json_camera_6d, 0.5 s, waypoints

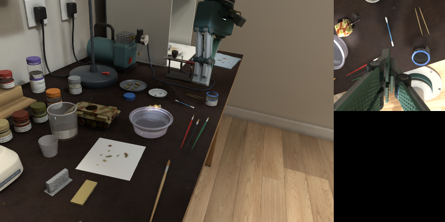R 109 -101 790, -18 96 20, 75 1 66, 0. Camera 389, 8 -87 -48
{"arm": {"position": [0.109, -0.101, 0.790], "rotation": [-0.639, -0.270, 0.721, 0.747, 0.006, 0.664], "gripper": 0.000}}

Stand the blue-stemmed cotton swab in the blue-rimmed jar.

{"arm": {"position": [0.102, -0.079, 0.798], "rotation": [-0.708, -0.313, 0.633, 0.688, -0.102, 0.718], "gripper": 0.016}}
